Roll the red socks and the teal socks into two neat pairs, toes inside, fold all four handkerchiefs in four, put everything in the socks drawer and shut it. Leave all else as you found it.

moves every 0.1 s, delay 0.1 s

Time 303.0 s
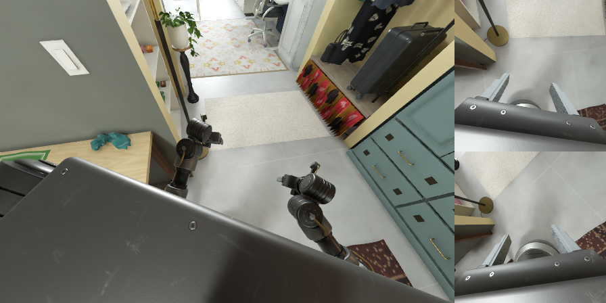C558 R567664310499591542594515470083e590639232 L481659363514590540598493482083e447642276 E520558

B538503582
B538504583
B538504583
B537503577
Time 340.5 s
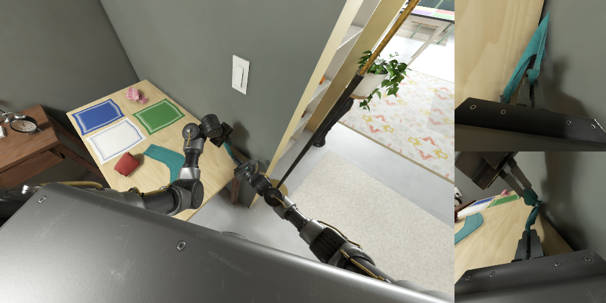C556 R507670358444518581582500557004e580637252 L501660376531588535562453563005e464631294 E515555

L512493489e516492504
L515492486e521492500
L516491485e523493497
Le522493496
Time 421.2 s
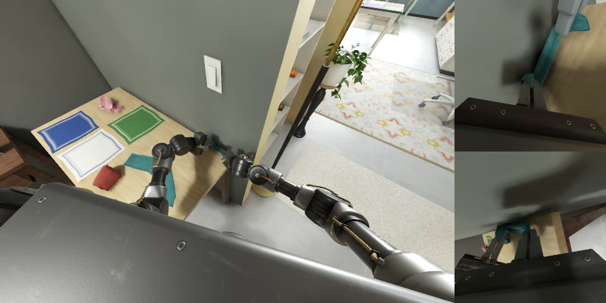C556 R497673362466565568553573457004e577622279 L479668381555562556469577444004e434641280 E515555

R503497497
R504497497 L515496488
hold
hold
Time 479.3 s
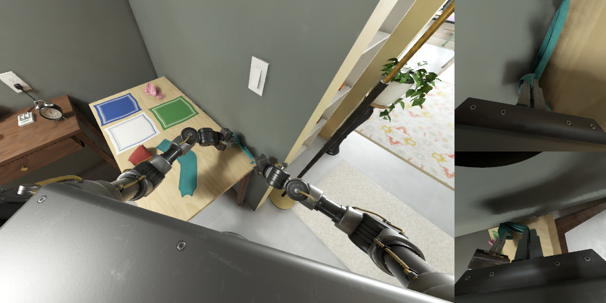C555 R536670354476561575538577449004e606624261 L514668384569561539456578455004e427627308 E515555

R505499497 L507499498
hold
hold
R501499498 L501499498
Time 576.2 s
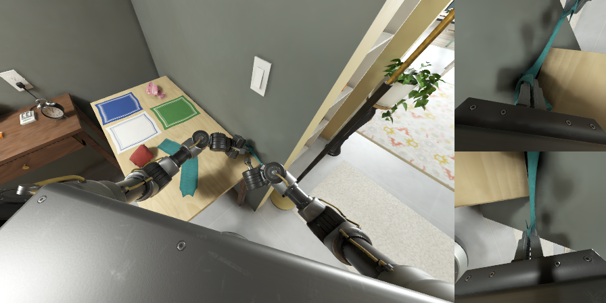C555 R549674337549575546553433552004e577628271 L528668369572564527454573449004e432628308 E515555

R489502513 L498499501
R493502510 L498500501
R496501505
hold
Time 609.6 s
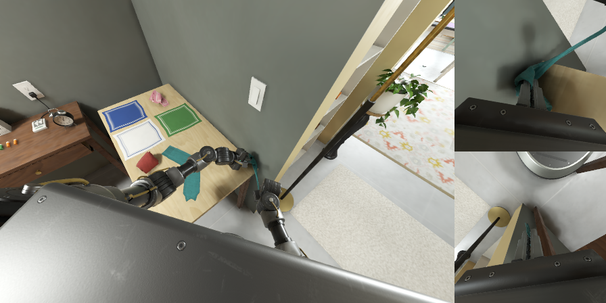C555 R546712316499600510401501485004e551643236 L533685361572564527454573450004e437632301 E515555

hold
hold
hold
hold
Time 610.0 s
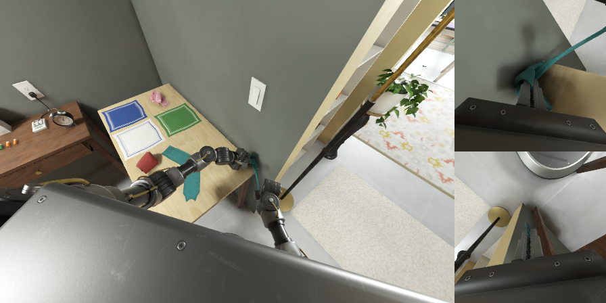C555 R546712315499600510401501485004e551643236 L533685361572564527454573450004e437632301 E515555

hold
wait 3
Re509502497
Re515502496
Re515502496
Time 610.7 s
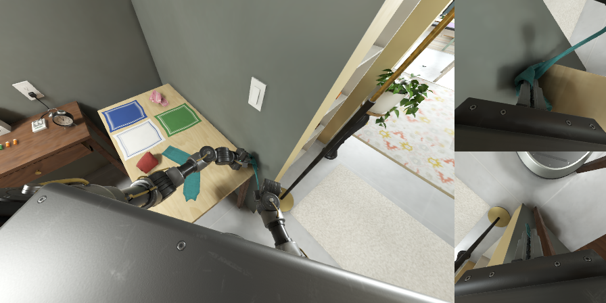C555 R546712315500600510401501485004e555643235 L533685361572564527454573450004e437632301 E515555

Re513501497
R502506489496499500500
R497497496498496500500
R491486504500493501500
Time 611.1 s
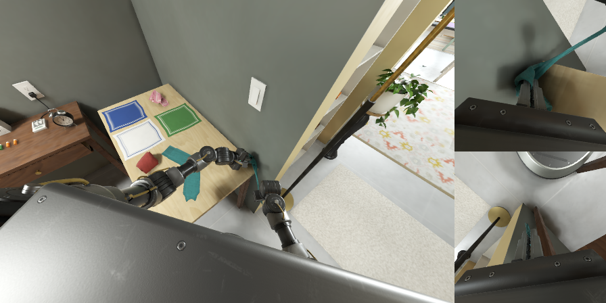C555 R545712316499599510401501484004e557644235 L533685361572564527454573450004e437632301 E515555

R487479510501491501500
R486477513503491501500
R483480512508491503500e497501496
R481484508512491505500 L499500500
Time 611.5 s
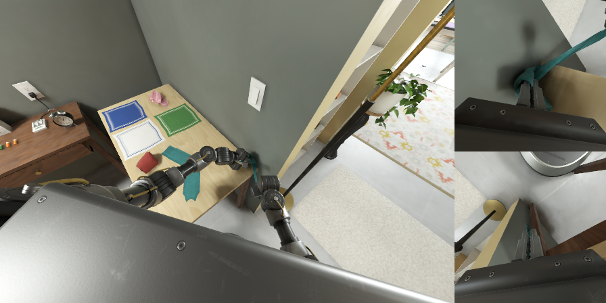C555 R540703321496599515404500474004e556643237 L533685362572564527454573450004e436632301 E515555

R481486504515491506500
R480486504516491506500
R480486504516491505500
R480487504515492505500
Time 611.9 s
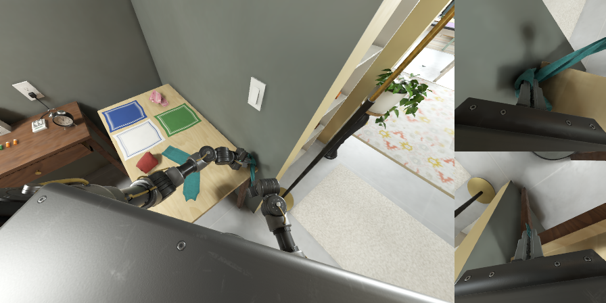C555 R532697324485593534407499462004e551644227 L533685362572564527454573450004e436632301 E515555

R480492500514494506500
R479496496513496506500
R479499493513497506500
R479500493513497506500e494498477
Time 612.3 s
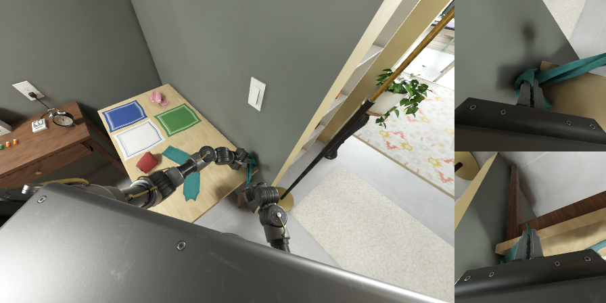C555 R524694324477584548410500456004e546644220 L533685362572564527454573450004e436632301 E515555

R479500493512498506500e496498479
R480500493511498506500 L501500500
R487501494507498504500
hold
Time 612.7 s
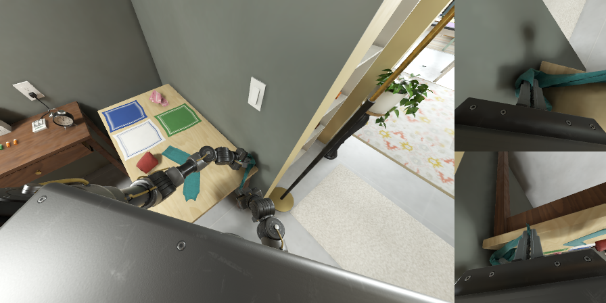C555 R515693321468571562412501453004e543643210 L533685362572564527454573450004e436632301 E515555

R498500498
hold
hold
R504513503
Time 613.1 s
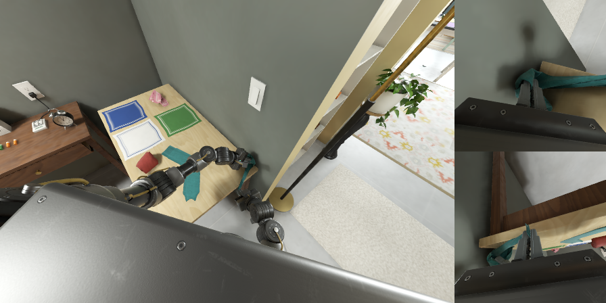C555 R514693321467570563412501453004e543643210 L533685362572564527454573450004e436632301 E515555

R509525510
R513531515
R514529516500499500513
R510520510
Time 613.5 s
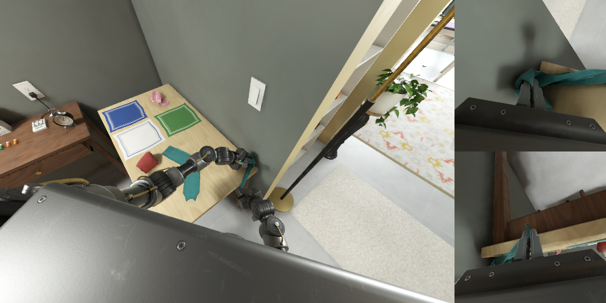C555 R518703326467570563412501453004e546643216 L533685362572564527454573450004e436632301 E515555

R506510503499500500529
R502504500
R502502500500500500525
R502502501
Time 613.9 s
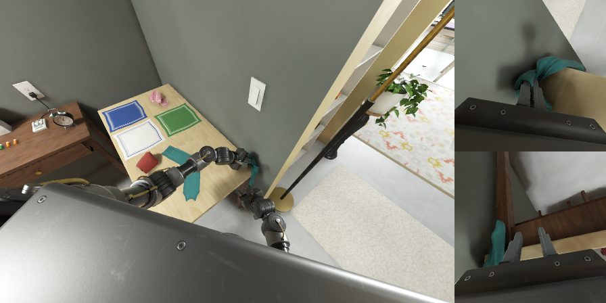C555 R521707328467570563412501453047e548644220 L533685362572564527454573450004e436632301 E515555

R503502500500500500513e498499501
R506500498e496499498
R509499495499500500510e498500495
R512498493e502501493
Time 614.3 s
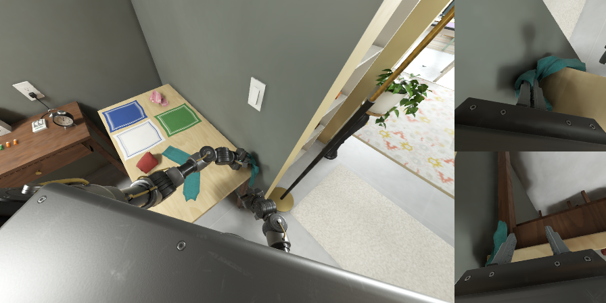C555 R523707327467570563412501453071e547644219 L533685362572564527454573450004e436632301 E515555

R512498493500500500510e504501493
R512498494e503500494
R511498495e500499495
R507499497e499500497
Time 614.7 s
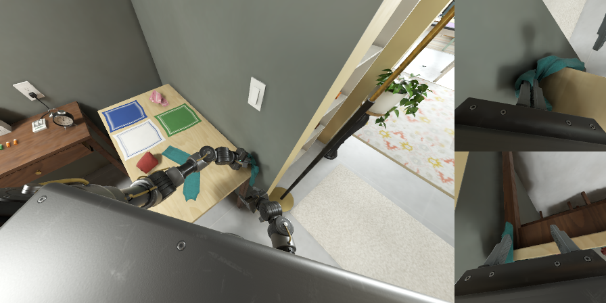C555 R528706324467570563412501453081e548644217 L533685362572564527454573450004e436632301 E515555

R502500498e499500499
hold
hold
hold
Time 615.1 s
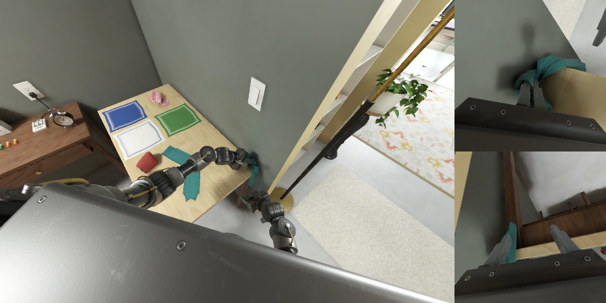C555 R528706323467570563412501453081e548644216 L533685362572564527454573450004e436632301 E515555

hold
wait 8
R507500508502505500495
R513499516503509501490
R516499520504512502500e500500509
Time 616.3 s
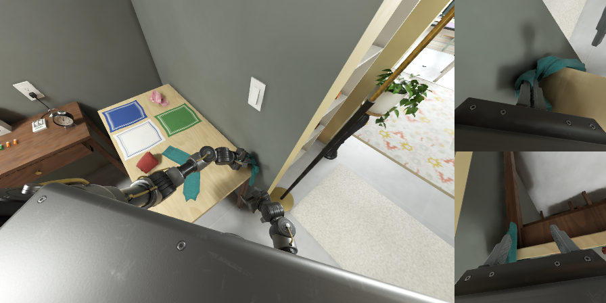C555 R530706326470569565410501457072e547644218 L533685362572564527454573450004e436632301 E515555

R516499520504512502495e501501509
R517499520504512501500e502501510
R516498518503511501500e499500510
R510499511502507500500e498499506
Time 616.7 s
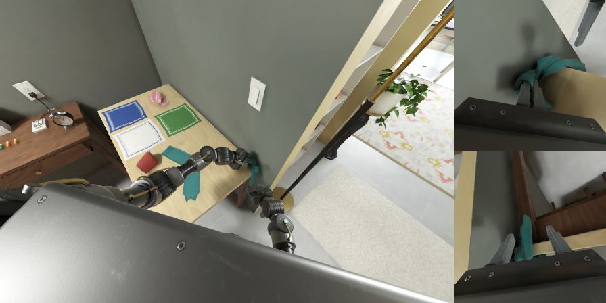C555 R537706334479565573404501472066e547644222 L533685362572564527454573450004e436632301 E515555

R503499504501503500500e498500502
hold
hold
hold
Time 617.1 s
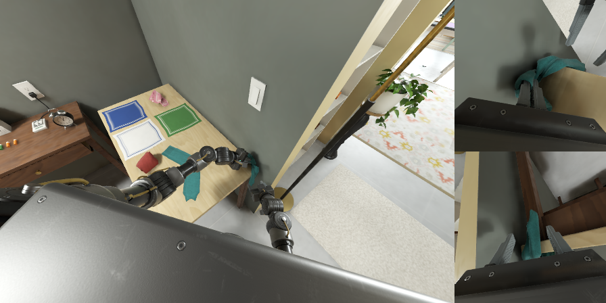C555 R539705336483564575403501477066e547644222 L533685362572564527454573450004e436632301 E515555

R498504506500500500497e505500508
R496509513500500500495e507500516
R496511515e505499520
R496510515e505499519
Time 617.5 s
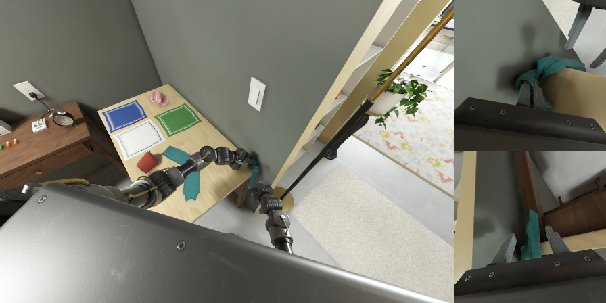C555 R538707339483564575403501477061e549644225 L533685362572564527454573450004e436632301 E515555

R495509514e506499520
R496509513500500500480e507499519
R498507509e505499514
R500504505500500500479
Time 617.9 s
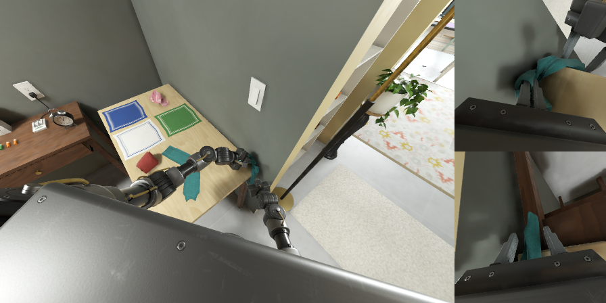C555 R536712345483564575403501477041e551643235 L533685362572564527454573450004e436632301 E515555

R501502503
R501502503500500500490
R500503503500500500490
R499503503500500500495
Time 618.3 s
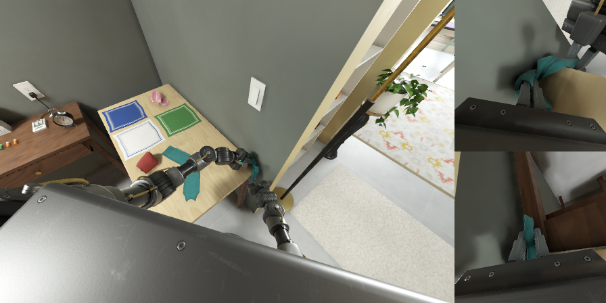C555 R536713347483564575403501477015e552643237 L533685362572564527454573450004e436632301 E515555

R499502502
hold
hold
R500499500500500500494
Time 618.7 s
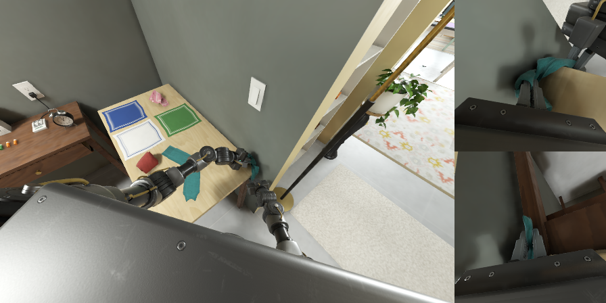C555 R536714348483564575403501477011e552643238 L533685362572564527454573450004e436632301 E515555

R500500500500500500494
R500500500
hold
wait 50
R504498489495501497500
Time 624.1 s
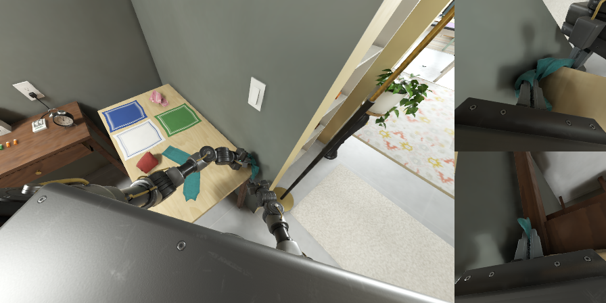C555 R536714348483564575403501477004e552643238 L533685362572564527454573450004e436632301 E515555

R508495478491502493500
R510494472490502492500
R510493474490502492500
R509495480490500491500
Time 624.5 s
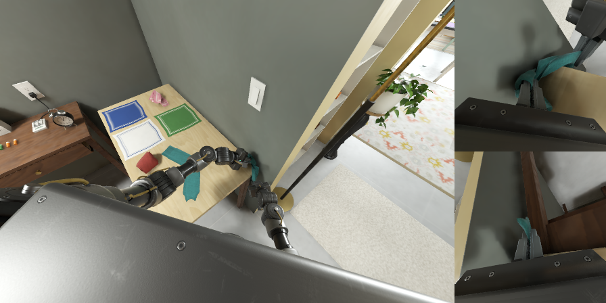C555 R539712339490573567403507479004e549644229 L533685362572564527454573450004e436632301 E515555

R507496488490497491500
R507497491490496490500
R508496492490495490500e499500505
R508496491490495490500
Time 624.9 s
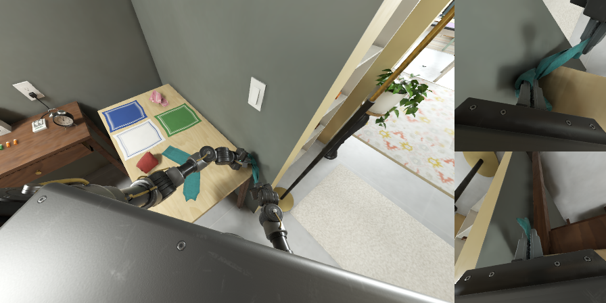C555 R542710333499583556405517473004e549644228 L533685362572564527454573450004e436632301 E515555

R507495492491495490500
R507495492491495489500
R507496492491495490500
R507496493491493490500
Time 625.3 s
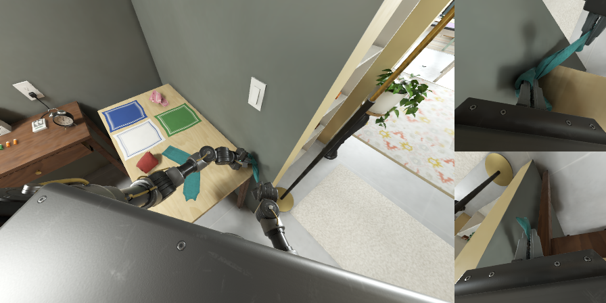C555 R545708330507589545411526463004e553644232 L533685362572564527454573450004e436632301 E515555

R506497495491491490500
R504497496491490490500
R504498495491489491500
R504497495491489491500
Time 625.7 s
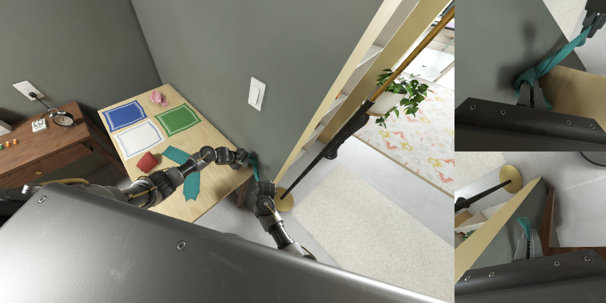C555 R548706328515593535421532448004e560643239 L533685362572564527454573450004e436632301 E515555

R504497496492489491500
R504497496492489491500
R505498495492490491500
R503498497494494495500
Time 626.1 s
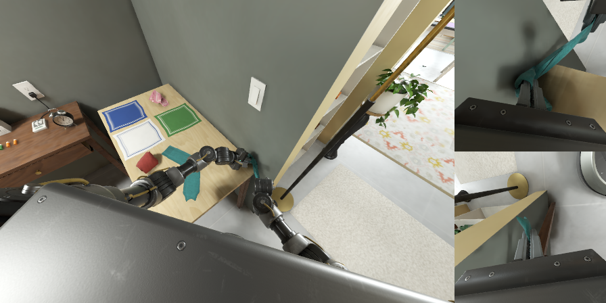C555 R549705326523594527435535433004e566641245 L533685362572564527454573450004e436632301 E515555

hold
hold
R500500499500500500500
hold
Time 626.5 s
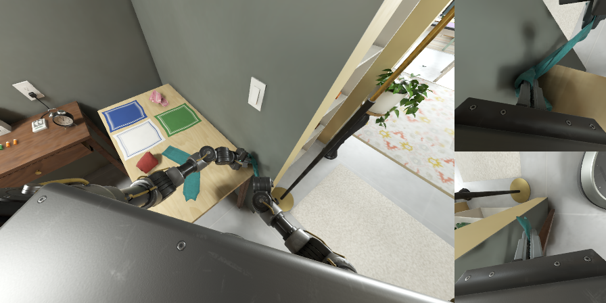C555 R550705326525594524439534429004e567641247 L533685362572564527454573450004e436632301 E515555

hold
R500500499498493498500
R500500499496486496500
R500500499495484495500
R500500499494484496500
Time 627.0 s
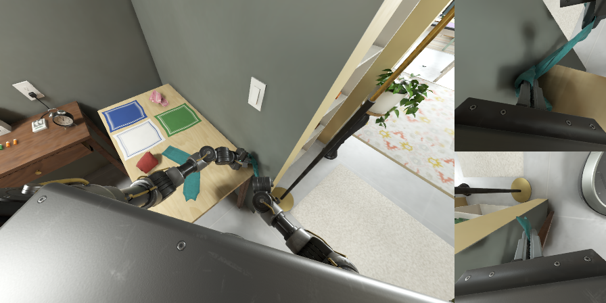C555 R550705326525594524449534421004e569641248 L533685362572564527454573450004e436632301 E515555

R501500499494483496500
R501500499494483496500
R500500499495483495500
R499500499495483495500
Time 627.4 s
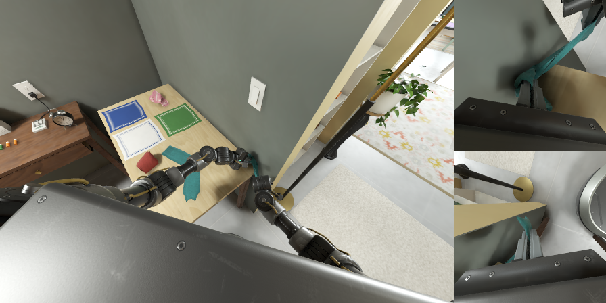C555 R550705326526594522472529409004e571640249 L533685362572564527454573450004e436632301 E515555

R500501499494483496500
R500501499494483496500
R500500498494483496500
R500500498494483495500
